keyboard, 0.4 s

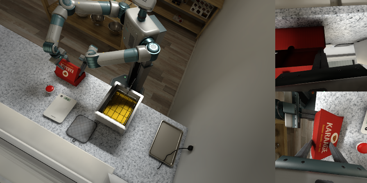R -410 1064 741, 10 97 20, -43 23 -87, 74. L -298 1124 697, -37 41 -83, 92 6 -38, 1. Base. Camera 1214, 18 87 45, 98 -20 0

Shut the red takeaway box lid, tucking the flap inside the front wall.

R> w1 x1 L> x1
